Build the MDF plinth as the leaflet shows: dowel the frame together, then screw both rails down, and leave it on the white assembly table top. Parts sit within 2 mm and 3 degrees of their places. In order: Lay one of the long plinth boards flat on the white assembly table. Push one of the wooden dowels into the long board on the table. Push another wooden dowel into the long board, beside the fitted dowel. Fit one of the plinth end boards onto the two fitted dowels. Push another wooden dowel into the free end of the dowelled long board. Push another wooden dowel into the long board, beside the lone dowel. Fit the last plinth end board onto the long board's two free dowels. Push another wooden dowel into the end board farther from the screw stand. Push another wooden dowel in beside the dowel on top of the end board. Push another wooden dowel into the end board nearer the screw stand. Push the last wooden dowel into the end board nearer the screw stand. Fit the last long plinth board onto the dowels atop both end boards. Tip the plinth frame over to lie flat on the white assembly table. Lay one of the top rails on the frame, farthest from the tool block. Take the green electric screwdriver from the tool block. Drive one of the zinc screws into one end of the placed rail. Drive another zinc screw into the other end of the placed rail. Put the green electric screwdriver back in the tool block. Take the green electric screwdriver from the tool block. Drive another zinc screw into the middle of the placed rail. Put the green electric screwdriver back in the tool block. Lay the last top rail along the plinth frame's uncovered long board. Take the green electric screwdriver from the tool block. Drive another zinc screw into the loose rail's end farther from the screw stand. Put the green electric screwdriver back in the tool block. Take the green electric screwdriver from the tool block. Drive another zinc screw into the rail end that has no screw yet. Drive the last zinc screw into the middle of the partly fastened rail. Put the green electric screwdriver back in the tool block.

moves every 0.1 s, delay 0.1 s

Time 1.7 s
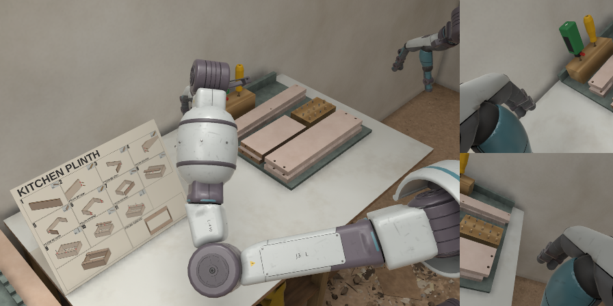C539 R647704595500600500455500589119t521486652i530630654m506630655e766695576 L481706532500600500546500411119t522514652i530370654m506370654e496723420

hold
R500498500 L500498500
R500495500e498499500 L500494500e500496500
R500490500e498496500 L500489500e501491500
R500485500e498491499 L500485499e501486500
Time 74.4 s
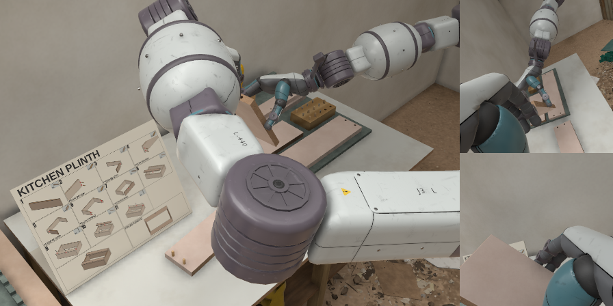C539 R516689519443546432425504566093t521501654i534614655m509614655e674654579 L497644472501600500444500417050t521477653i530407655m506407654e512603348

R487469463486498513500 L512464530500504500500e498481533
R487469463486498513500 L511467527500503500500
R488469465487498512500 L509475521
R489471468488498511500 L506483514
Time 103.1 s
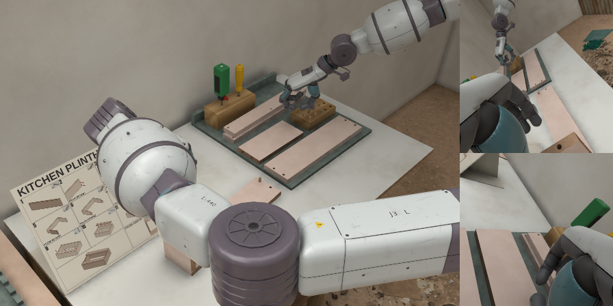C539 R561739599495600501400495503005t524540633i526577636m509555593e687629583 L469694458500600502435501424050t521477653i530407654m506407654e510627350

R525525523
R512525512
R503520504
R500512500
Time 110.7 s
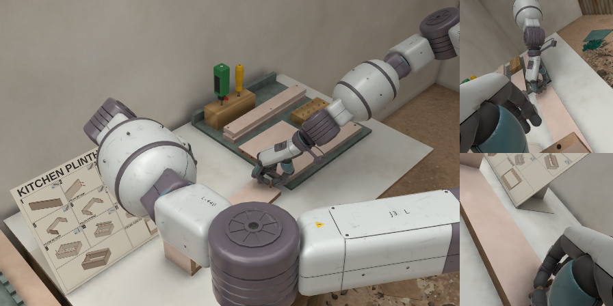C539 R533761529493600503401493510000t524546632i528569634m509555579e654658575 L469694458500600502435501424050t521477653i530407654m506407654e510627350

hold
hold
hold
hold
Rt501503499i500497500
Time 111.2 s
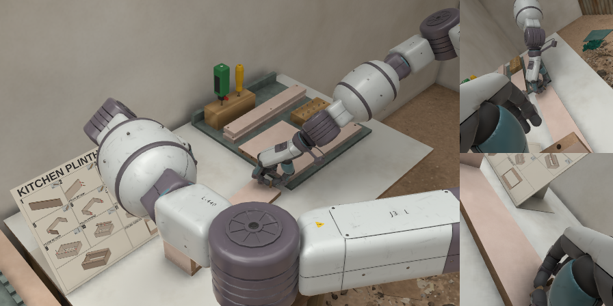C539 R533761529493600503401493510000t524546632i528569634m509555579e654658575 L469694458500600502435501424050t521477653i530407654m506407654e510627350

R500500500t500500501i500499500
Rt500499500i500501500
R500499500
R500497500t500499499i500501499
R499494500t500499500i500501500e498494501
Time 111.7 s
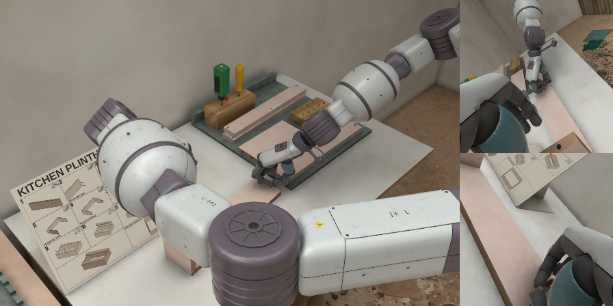C539 R533761529493600503401493510000t524544633i528570635m509555579e654658575 L469694458500600502435501424050t521477653i530407654m506407654e510627350

R499489500t500496500i499504500e498491502
R498487500m500500501e498492502
R493491500i499504500m500499507e494495500
R487497500m500500507
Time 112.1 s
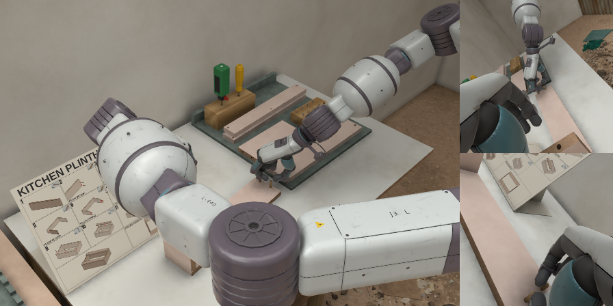C539 R533757529493600503401493510003t524541633i527574635m509555580e654655576 L469694458500600502435501424050t521477653i530407654m506407654e510627350

R489503501m500500507
R494508501i500501501m500500507
R498510500m500500506
R500510500t500500501m500500505
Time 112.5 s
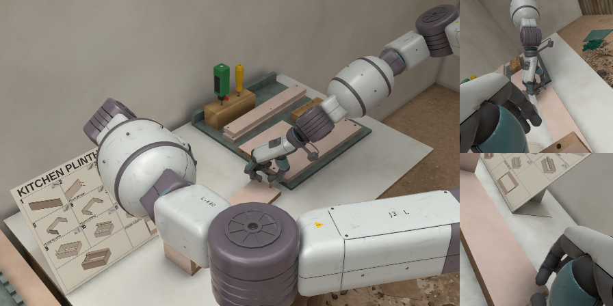C539 R529758529493600503401493510004t524540632i527576635m509554589e650655575 L468694458500600502435501424050t521477653i530407654m506407654e510627350

R501513500
R500515500
R500517501t501498503
R500517501t502498504
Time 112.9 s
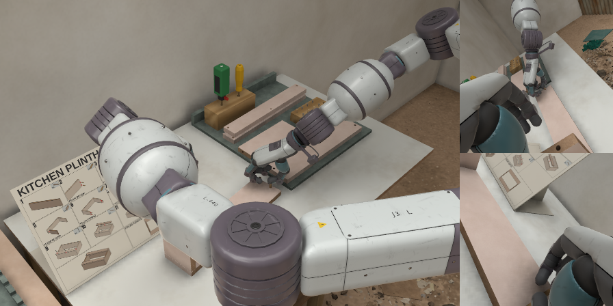C539 R529760529493600503401493510004t523541630i527576636m509555593e650657574 L469694458500600502435501424050t521477653i530407654m506407654e510627350

R499517501
Rt503497506
Rt503497508
Rt503496508
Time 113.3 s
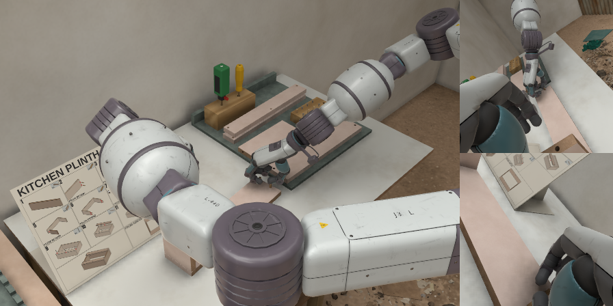C539 R529761529494600503401493510003t523542629i527576636m509555593e650657574 L470694458500600502435501424050t521477653i530407654m506407654e510627350

R499515501t503493509i499503500
R500505501t504488509i499507500e501502500
R500493501501501501500t505481510i499510500e503495503
R500478506500504500500t505476508i499511500e506488505
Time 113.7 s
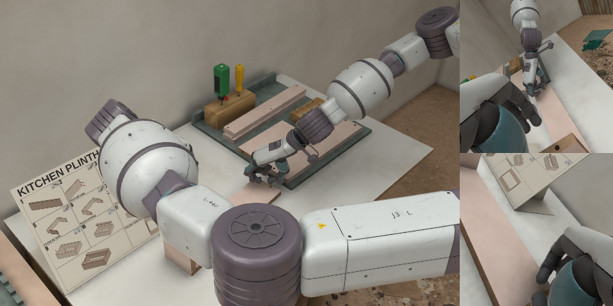C539 R529760529494600503401494510007t524540633i526580636m509555593e649656574 L469695458500600501435501424050t521477653i530407654m506407654e510627350

R502465516500508500500t503477503i499511500e510481507
R502462530499512499500t497487502i498511505
R505472541498515497500t494495506i497507509
R504482549498516496500t494497511i497510516
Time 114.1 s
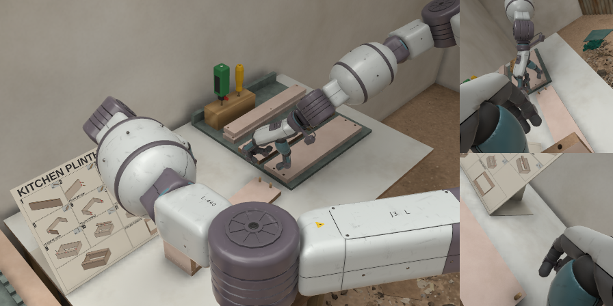C539 R530746539496600503403495524040t526515640i524595639m509555593e653649577 L469693458500600502435501424050t521477653i530407654m506407654e510627350

R502485552499516497500t497497511i499506513e510486505
R503488552499517497500t499493508i499510509e508487504
R506490551500517498500t502492504i500511503e508492504
R508494551501518499500t500489501i499513501e509497503
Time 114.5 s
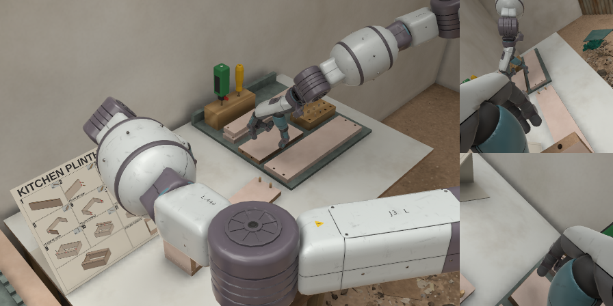C539 R532740561501600501412501547051t522509652i522606654m509555593e658643579 L468694458500600502435501424050t521477653i530407654m506407654e510627350

R509499550501518500500t501488500i500512500e508500502
R508508546500517501500t500488500i500510500e506504500
R507519537499514500500t499492500e502509499
R504522521500508500500e498510498
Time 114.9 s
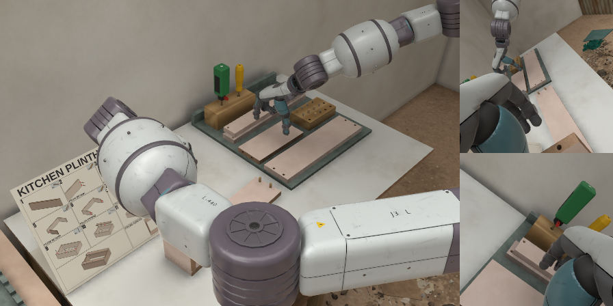C539 R536741582501600500427501568073t523495653i521622655m509555593e662643580 L469694458500600502435501424050t521477653i530407654m506407654e510627350

R501520507
R500512500
R500504498500500500500
hold
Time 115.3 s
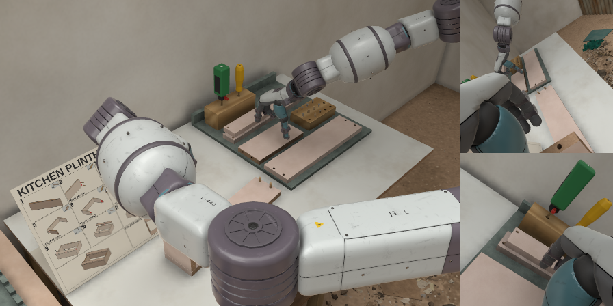C539 R537747585501600500430501572076t522493653i521623655m509555593e661647579 L468694458500600502435501424050t521477653i530407654m506407654e510627350

hold
R501502500
Rt500499500i502501500m499500505
Rt500497500i506504500m498506527
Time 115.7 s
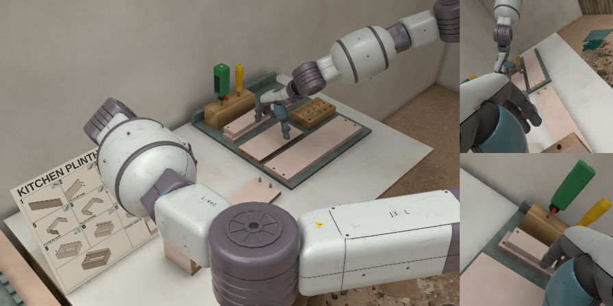C539 R537747585501600499430501572076t522493653i521623655m509555593e661647579 L469694458500600502435501424050t521477653i530407654m506407654e510627350

Rt500495499i508506499m498534552
Rt500495499i508506499m501562554
Ri505503499m503562534
Ri504502500m501544511
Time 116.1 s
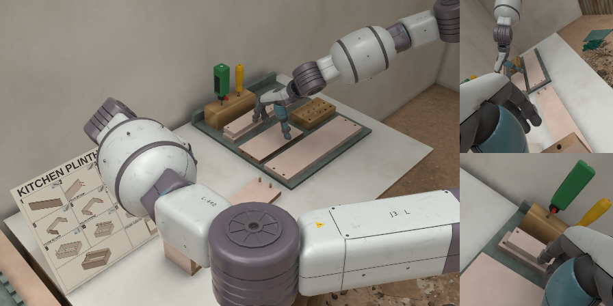C539 R537747585501600499430501572105t522487652i530629654m508597651e661647579 L469694458500600502435501424050t521477653i530407654m506407654e510627350

Rm501522501
Rm500511499
hold
Rt500505501i501496501m500501499
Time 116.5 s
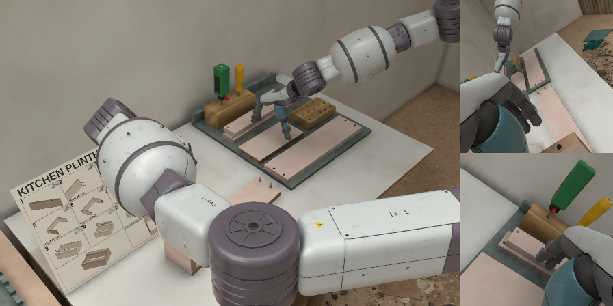C539 R537747585501600499430501572119t522487652i533630653m509629655e661647579 L469694458500600502435501424050t521477653i530407654m506407654e510627350

R500507500t500506501i500493501m500496500
R500515500m500494500
R500520500i500497500m500494500
R500519501
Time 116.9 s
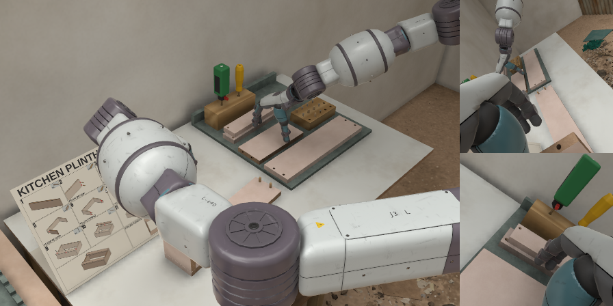C539 R537752585501600499430501572112t522492653i533623655m509626654e660648579 L469694458500600502435501424050t521477653i530407654m506407654e510627350

R500515500
R500512500
R500508500e497501499
R501506500
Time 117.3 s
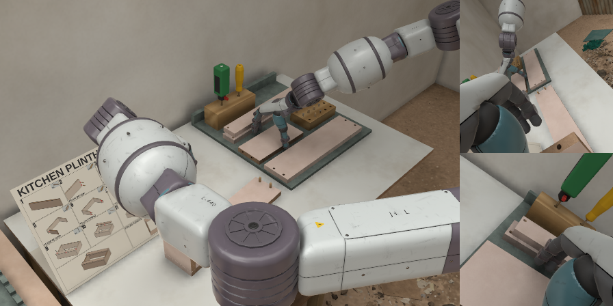C539 R537758585501600499430501572111t522492653i534623654m509623654e659652578 L469694458500600502435501424050t521477653i530407654m506407654e510627350

R500506500
R500506500
R500506500
R500505500
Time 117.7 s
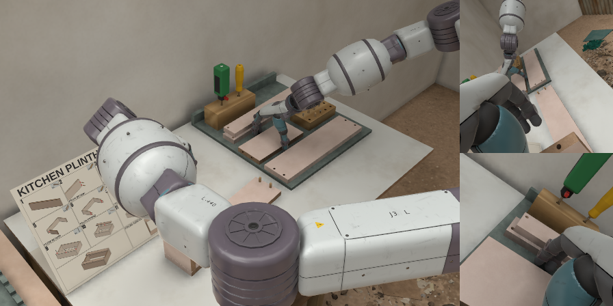C539 R537760585501600499430501572110t522493653i534623654m509623654e658653577 L469694458500600502435501424050t521477653i530407654m506407654e510627350

R500504500
hold
Rm500500501
hold
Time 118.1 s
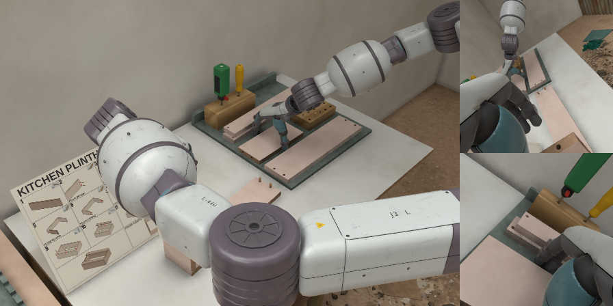C539 R537761585500600500430500572110t522493653i534623654m509623654e658653577 L469694458500600502435501424050t521477653i530407654m506407654e510627350

Rt500502500i500499500m500498501
Rt500505500i500495500m500495500
Rt500506500i500494500
Rt500501500i500495500m500495500
Ri500495500m500494500
